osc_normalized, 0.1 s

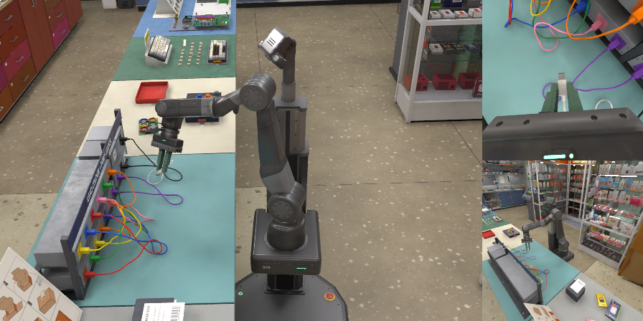R -11 -464 139, 45 -22 -87, -45 -89 -1, 15. Base. Camera 1596 -13 1228, -83 -8 -54, -8 100 -3

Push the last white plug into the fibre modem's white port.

[-0.072, -0.129, 0.035, 0.001, 0.000, -0.216, 1.00, 0.000, 0.000, 0.000]
